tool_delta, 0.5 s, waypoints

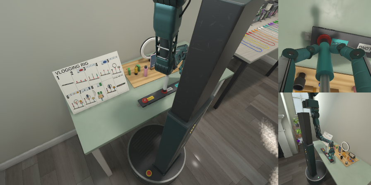R 340 762 822, -1 100 -1, -98 -1 -21, 24, tips 0 -20 152, 17 10 152, -18 10 152. Base. Camera 846, 0 76 65, 100 0 0

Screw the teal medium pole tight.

R500499500501499478481t500517491i479488487m522487487 B500500500
